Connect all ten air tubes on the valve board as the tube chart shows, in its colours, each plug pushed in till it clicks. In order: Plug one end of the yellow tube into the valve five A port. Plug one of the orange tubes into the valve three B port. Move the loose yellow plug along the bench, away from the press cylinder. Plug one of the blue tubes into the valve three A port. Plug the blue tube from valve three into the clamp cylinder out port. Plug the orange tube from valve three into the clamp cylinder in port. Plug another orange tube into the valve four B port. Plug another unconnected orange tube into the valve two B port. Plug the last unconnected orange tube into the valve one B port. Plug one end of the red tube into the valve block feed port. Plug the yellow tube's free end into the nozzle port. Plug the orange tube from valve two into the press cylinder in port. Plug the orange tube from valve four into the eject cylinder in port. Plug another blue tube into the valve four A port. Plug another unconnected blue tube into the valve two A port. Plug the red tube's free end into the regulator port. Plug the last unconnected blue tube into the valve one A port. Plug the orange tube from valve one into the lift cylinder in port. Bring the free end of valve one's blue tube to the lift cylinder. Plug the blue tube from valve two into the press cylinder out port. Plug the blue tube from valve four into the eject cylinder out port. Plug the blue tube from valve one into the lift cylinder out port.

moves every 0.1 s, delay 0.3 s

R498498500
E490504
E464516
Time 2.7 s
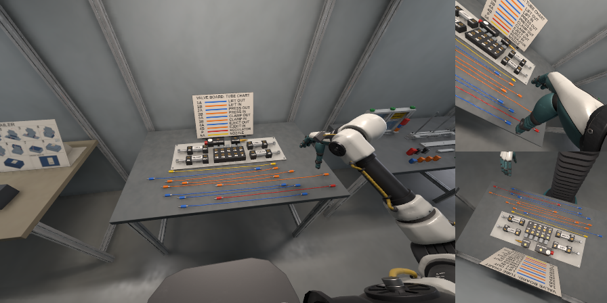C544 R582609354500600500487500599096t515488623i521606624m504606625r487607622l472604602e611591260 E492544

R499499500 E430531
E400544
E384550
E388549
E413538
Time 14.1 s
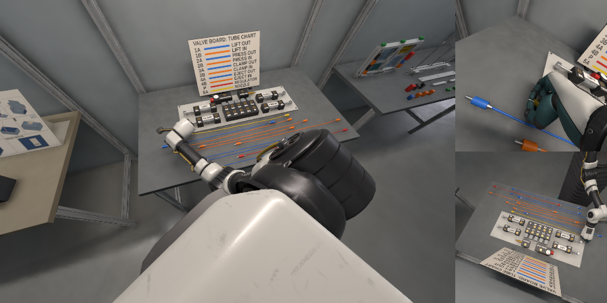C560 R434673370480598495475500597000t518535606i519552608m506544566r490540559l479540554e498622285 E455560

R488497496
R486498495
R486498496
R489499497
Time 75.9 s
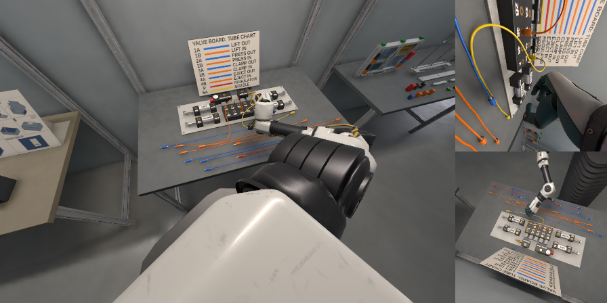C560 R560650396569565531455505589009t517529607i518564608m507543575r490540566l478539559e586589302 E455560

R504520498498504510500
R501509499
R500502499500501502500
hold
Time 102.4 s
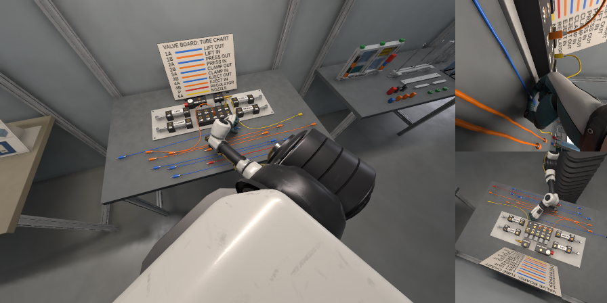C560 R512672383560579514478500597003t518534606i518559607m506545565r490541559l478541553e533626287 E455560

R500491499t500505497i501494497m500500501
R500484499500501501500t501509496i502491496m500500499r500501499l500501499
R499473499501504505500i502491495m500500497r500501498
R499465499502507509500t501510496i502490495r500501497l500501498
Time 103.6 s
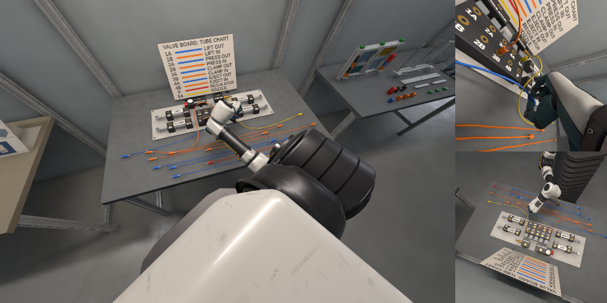C560 R509647384536593511501488599002t518534606i519558608m506545563r489543556l478542551e539623294 E455560

R477486518505513517500
R476490519505512517500
R476492519505512517500
R476494520505512518500
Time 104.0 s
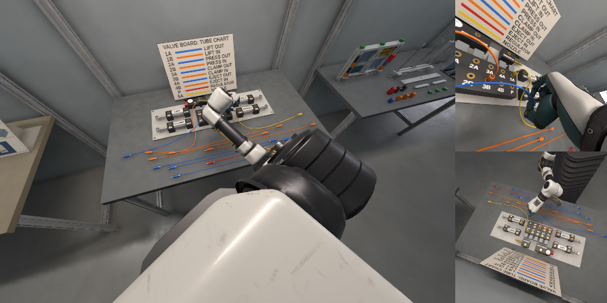C560 R501639391516598513520484597002t518534606i519558608m506545562r489543556l478542551e533621301 E455560

R476494520505512518500
R475496520505512517500
R474498521505512517500
R473502521505512517500
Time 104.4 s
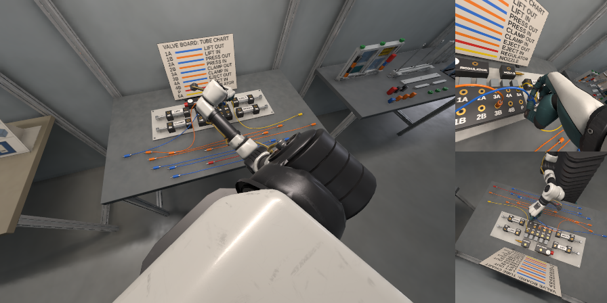C560 R491637399495598518540486591002t517534606i519558608m506545562r489543556l478542551e526619305 E455560

R475511520506512517500
R478521518506512517500t502512494i502488493
R486529513505511516500t502514493i502486492
R493533508504509514500t502516491i500484490
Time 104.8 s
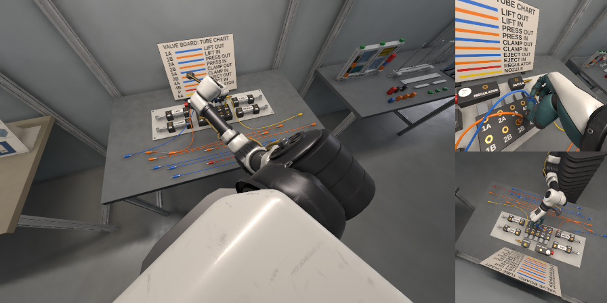C560 R480637408476594526556491582002t517534606i519558608m506545562r489543556l478542551e517616308 E455560

R499530503503506510500t502518490i499483489
R500523501502504505500t504520487i504480486
R500512500t504521486
R499504499t503518490i503482489r500500499l500500499
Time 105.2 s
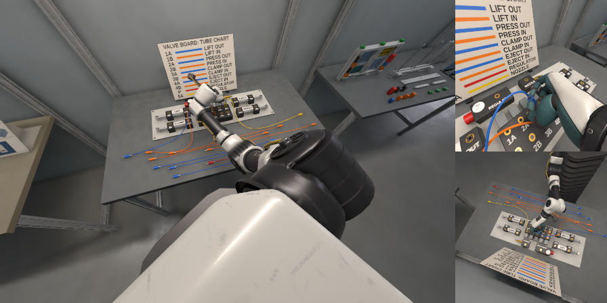C560 R475648414463586536568499573002t517535606i519558609m506545562r489543556l478542551e514617307 E455560

Rt503514493i503486492m500501499r500501498
Rt502511495i502489494
Rt502511494
Rr500500501
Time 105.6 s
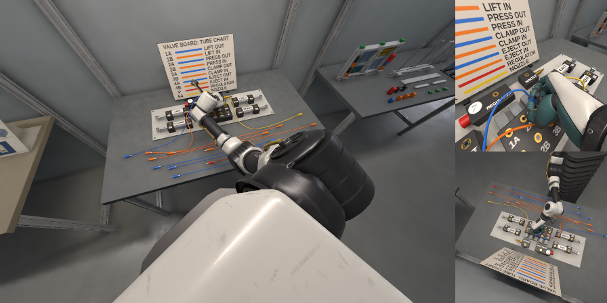C560 R474653414462584538570500571002t516535607i518558609m506545562r490543556l478542551e513617307 E455560

hold
hold
hold
Rm500499501
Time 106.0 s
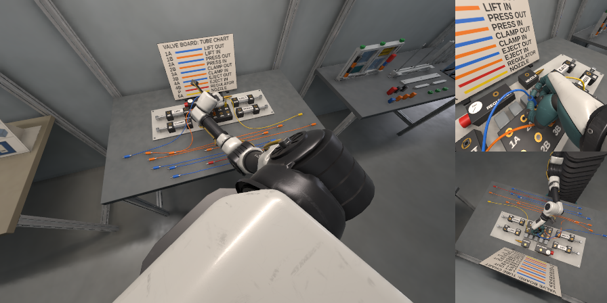C560 R474653414462584538570500571002t517535607i518558609m506546562r490544555l478542550e513617307 E455560

hold
R500499499500500501500t502510495i502490494
R500502501501500501500t502509496i502491495
R500504501t502508496
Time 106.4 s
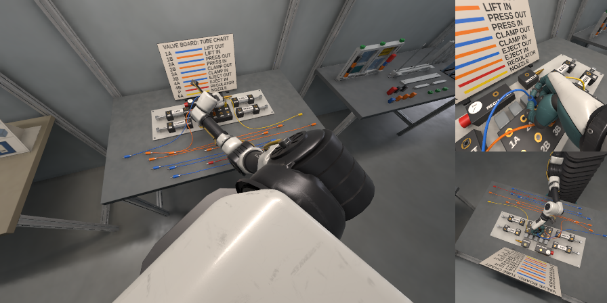C560 R474653414462584538570500571002t517535607i518558609m506545562r490544556l478542550e514617307 E455560

R499504500i502492495
R500503498t501507497i501492496
R501503497
R503502496i501493496
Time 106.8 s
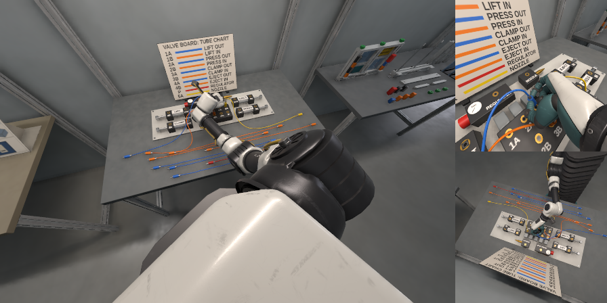C560 R474655415461584538570500572002t517534607i519558609m506545562r490544556l478542550e513617307 E455560

R505500494
R507500492
R508501491t501509496i502491496
R507502492t501510495i502490495
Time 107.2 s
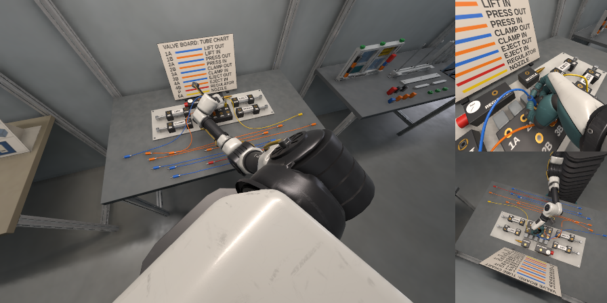C560 R475656414461583539570500572002t518534607i518558609m506545562r490544556l478542550e514617306 E455560

R504505494499500499500t501511494i502489494
R502505497t500512494i501488493
Rt500513493i501487492
hold
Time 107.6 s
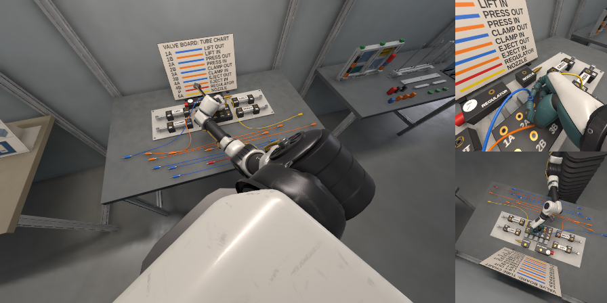C560 R477656412461583539570500572002t519534607i519558609m506545562r490544556l478542550e517619304 E455560

R500501499
Ri498488493
hold
hold
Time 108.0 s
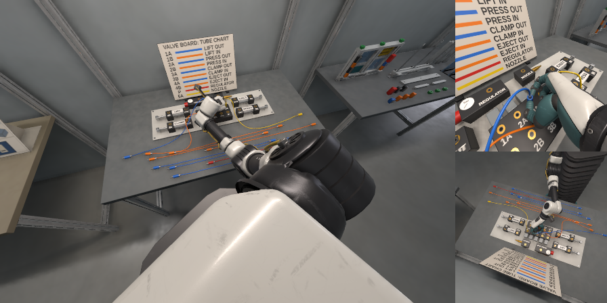C560 R477657412461584538570500571001t518534606i524557609m506545562r490544556l478542550e517619304 E455560

hold
hold
hold
hold
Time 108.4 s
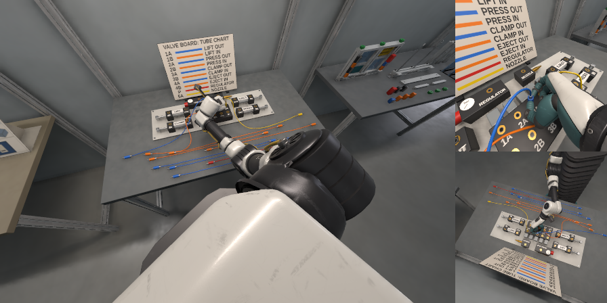C560 R477657412461584538570500571002t518534607i518558609m506545562r490544556l478542550e517619305 E455560

R500501498t501516492i503485491l501500501
R499502498t502522487i504480486r500499500
R499505498t503522486
R499508498i504479485
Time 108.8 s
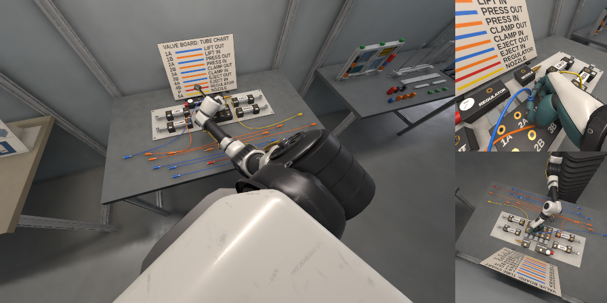C560 R477657412461584538570500571002t518534607i518558609m506545562r490544556l478542550e517619305 E455560

R499511498
R499513499
R499515498
R499517498
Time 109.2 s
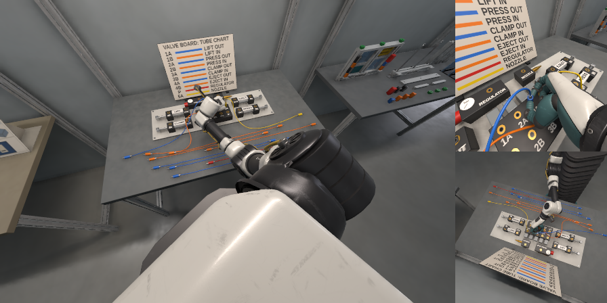C560 R477658413461584539570499572002t518534606i519558608m506545562r490543556l478542551e516619305 E455560

R499518498
R498517499
R498514499
hold
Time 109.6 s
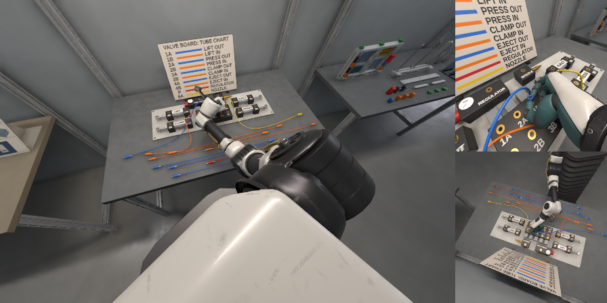C560 R477659413461583539570499572002t519534606i519558608m506545562r490543556l478542551e516619306 E455560

hold
hold
hold
hold
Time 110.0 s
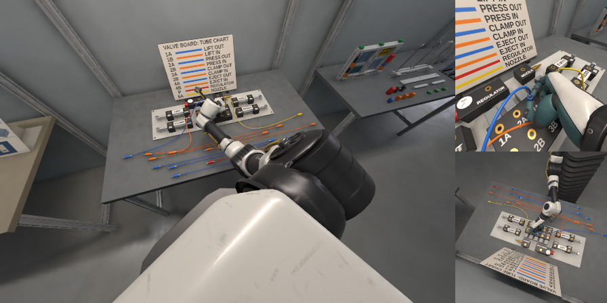C560 R477660414461583539570499572002t519534606i519558608m506545562r490543556l478542551e515618306 E455560

hold
hold
hold
hold
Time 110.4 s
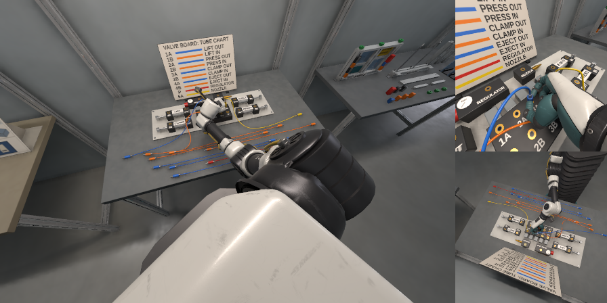C560 R477660414461583539570499572002t519534606i519558608m506545562r490543556l478542551e515618306 E455560

hold
hold
hold
hold
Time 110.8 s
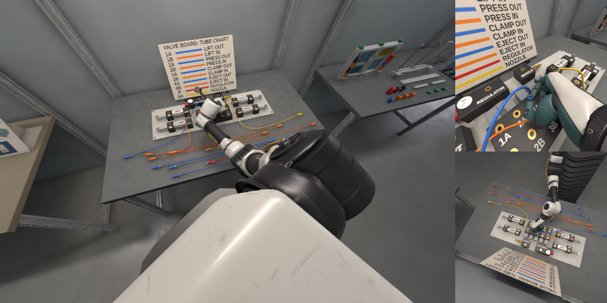C560 R477660414461583539570499572002t519534606i519558608m506545562r490543556l478542551e515618306 E455560

hold
hold
hold
R499505499i504480487
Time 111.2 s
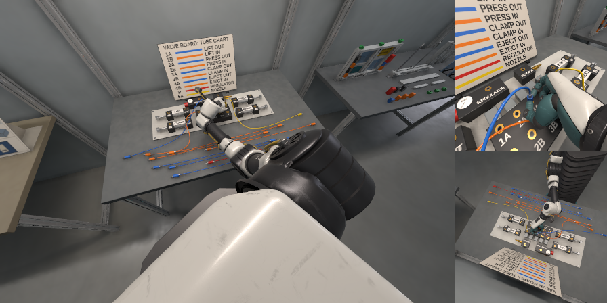C560 R477660414461583539570499572002t519534606i519558608m506545562r490543556l478542551e515618306 E455560

R500498499t500516492i502486492m500499503r500499502l500499501
R500495499t499504498i500498498m500498507r500499504l501498505
R500493498t498496501i499506500m500499507r500499505
R501490498t498495501i497507499m500500506r500499504l500499504
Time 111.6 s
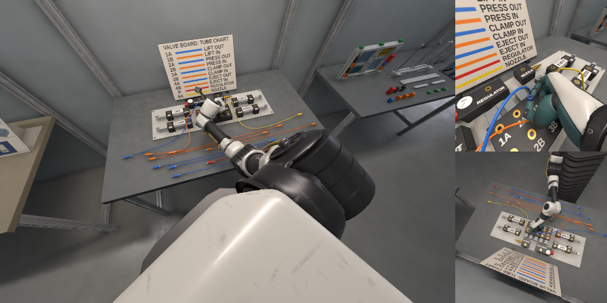C560 R477660413461584538570500572002t519534606i519558608m506545563r490543556l478542551e516619306 E455560

R503486496t499494501i498508500m500501506
R506479493t499497500i499503500r500500502l500500502
R508473489t500499499r500500502
R510468482t500501499i500499500r500500502l500500502
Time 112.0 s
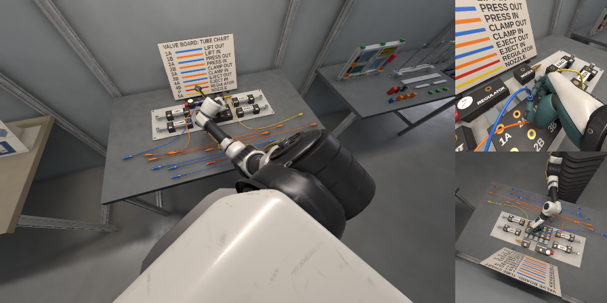C560 R478658411461584538570500571008t518530607i518563607m506543571r490541562l478540556e518619304 E455560

R510466474i500499500r500500502
R508473467l501500501
R505481464
R502490468r500499501l501499501
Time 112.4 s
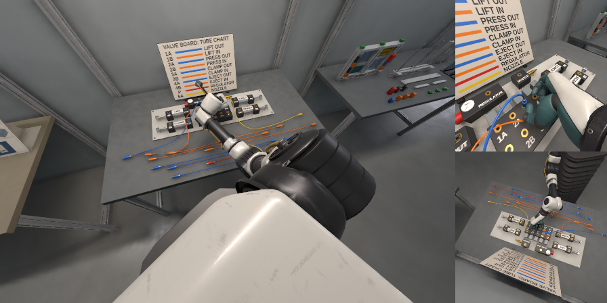C560 R481648407461584538570500571011t517528606i517565608m506544574r490541564l478540558e524621301 E455560

R501494476
R500497486
hold
hold
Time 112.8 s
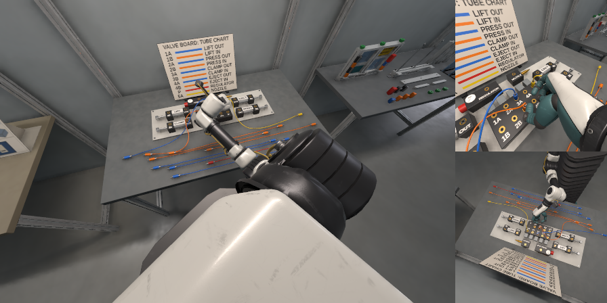C560 R483641395461584538570500571010t517529606i517565608m506544574r490541566l479539560e528624294 E455560

hold
hold
hold
hold
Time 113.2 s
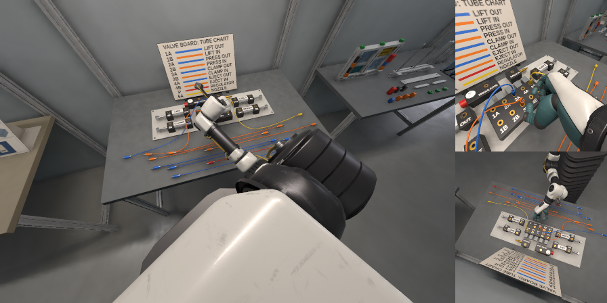C560 R483641392461584538570500572010t517529606i517565608m506544574r490540566l479539560e528625293 E455560

R499499500
hold
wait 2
R499498498 B500501500
B503506503
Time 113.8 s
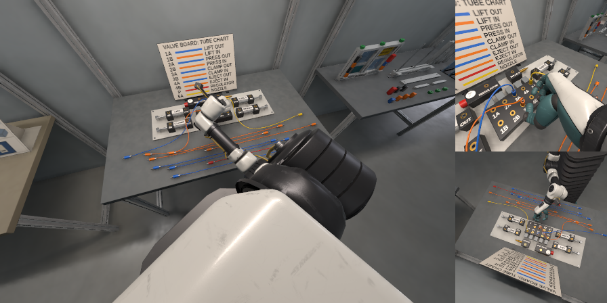C560 R483641393461584538570500572010t517529606i517565608m506544574r490540566l479539560e528624293 E455560

B508517509
B514530516
B519542521
B524551526
B526556528
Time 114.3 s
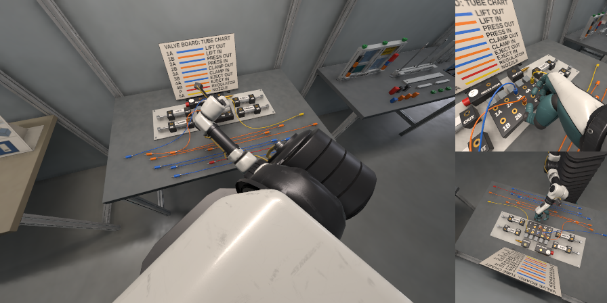C560 R481641392461584538570501572010t517529606i517565608m506544574r490540566l479539560e522625291 E455560

B528560531
B527559530
B526557529
B523550526
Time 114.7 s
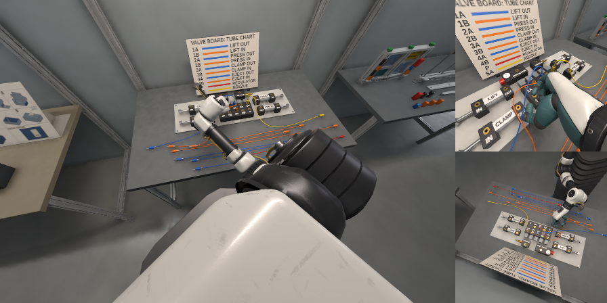C560 R482641392461584538570500572010t517529606i517565608m506544574r490540566l479539560e524625292 E455560

B519541521
B514530516
B508517509
hold
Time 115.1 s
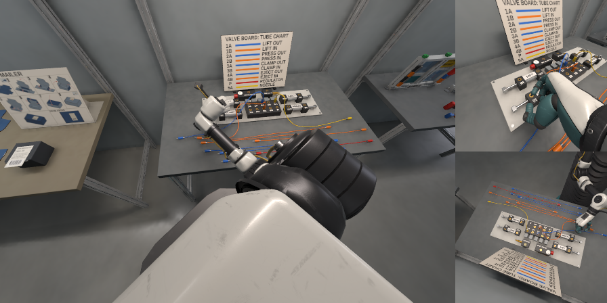C560 R484641393462584538570500571010t517529606i517565608m506544574r490540566l479539560e528625293 E455560

hold
hold
hold
hold
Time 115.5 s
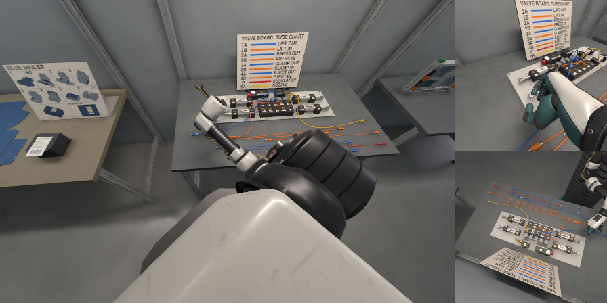C560 R484641393462584538570500571010t517529606i517565608m506544574r490540566l479539560e530625293 E455560

hold
hold
hold
hold
